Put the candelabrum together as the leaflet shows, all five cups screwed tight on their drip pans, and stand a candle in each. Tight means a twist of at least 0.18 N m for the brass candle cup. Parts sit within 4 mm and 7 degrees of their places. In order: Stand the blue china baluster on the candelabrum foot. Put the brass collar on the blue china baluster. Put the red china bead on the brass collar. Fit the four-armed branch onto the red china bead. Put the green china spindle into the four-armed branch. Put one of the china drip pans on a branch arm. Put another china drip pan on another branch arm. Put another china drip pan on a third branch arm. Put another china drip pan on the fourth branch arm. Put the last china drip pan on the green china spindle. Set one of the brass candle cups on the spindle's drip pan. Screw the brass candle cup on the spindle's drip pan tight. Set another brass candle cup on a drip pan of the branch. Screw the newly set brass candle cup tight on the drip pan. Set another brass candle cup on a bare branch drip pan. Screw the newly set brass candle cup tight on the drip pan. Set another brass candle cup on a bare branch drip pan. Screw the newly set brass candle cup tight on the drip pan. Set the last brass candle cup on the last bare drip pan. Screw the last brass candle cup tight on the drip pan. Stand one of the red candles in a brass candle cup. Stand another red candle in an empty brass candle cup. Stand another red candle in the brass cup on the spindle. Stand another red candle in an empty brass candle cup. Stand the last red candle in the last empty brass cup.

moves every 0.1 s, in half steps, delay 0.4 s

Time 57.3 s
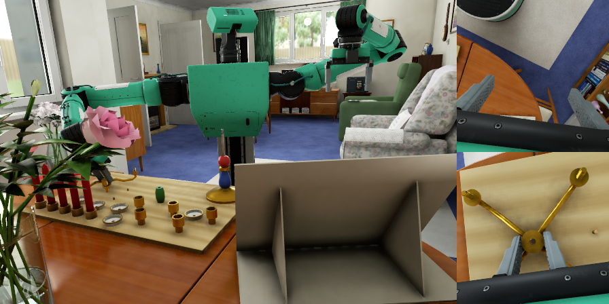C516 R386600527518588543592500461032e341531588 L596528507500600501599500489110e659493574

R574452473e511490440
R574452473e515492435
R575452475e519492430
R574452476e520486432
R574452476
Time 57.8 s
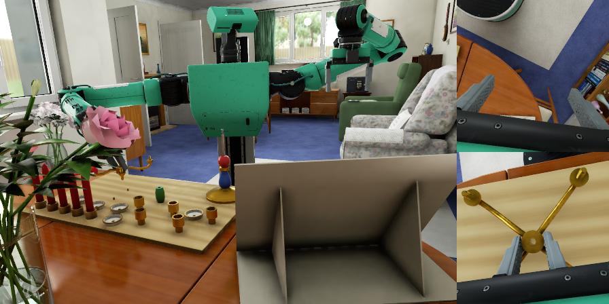C516 R402588521518589543592500461032e343531576 L597528507500600501599500489110e659493574

R573450474
R574452473499502498500
R573452474
R573452474
R573452474
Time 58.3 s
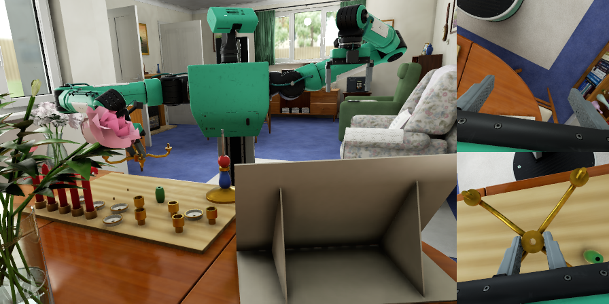C516 R424574513518588543592500461032e348529559 L597528507500600501599500489110e659493574

R574454476
R574452476
R573452474e551464438
R573452474
R574452476
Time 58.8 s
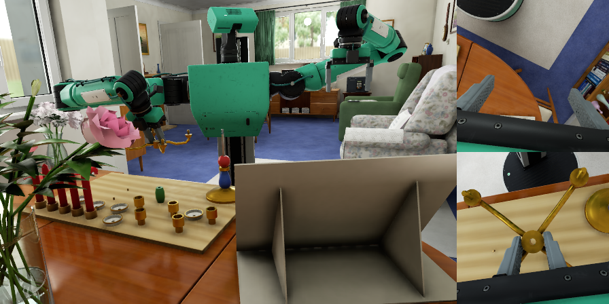C516 R441563507519589543592500460032e358525540 L597529507500600501599500489110e659493574

R572452477
R571452475
R574454473
R577462474500502500500
R579482473
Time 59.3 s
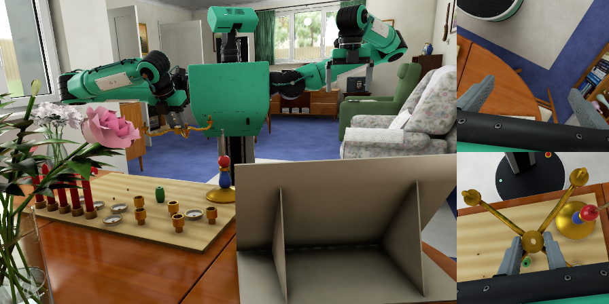C516 R461551500518589543592500460032e372518524 L597529507500600501599500489110e659493574

R577504474e569488460
R566520478e560496468
R548522483
R523516492
hold
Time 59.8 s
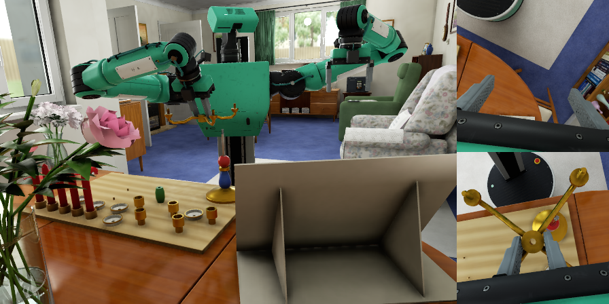C516 R483541492518589543591501459032e389511511 L597529507500600501599500489110e659493574

hold
hold
hold
hold
hold
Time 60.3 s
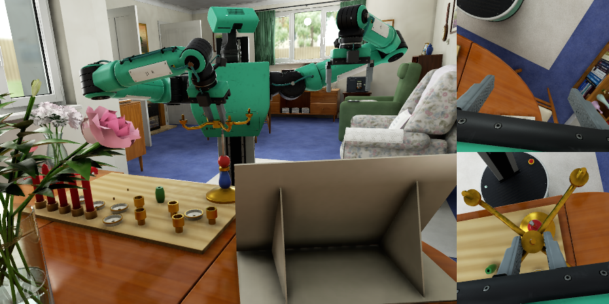C516 R492545489519589542591500459032e399512506 L597529507500600501599500489110e659493574

R496498502
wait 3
R505500518501500497500
R512502535
R514506538
R512508530
R507506517
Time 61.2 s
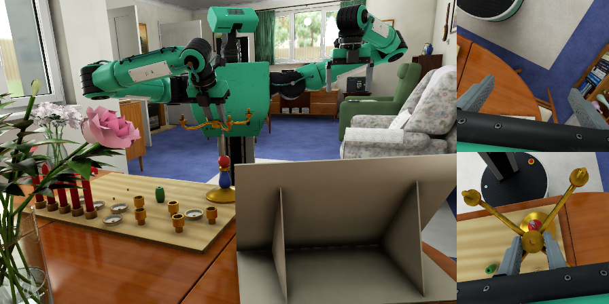C516 R492545489519589542591500459032e399512506 L597529507500600501599500489110e659493574

R501502506
hold
hold
hold
R499502503
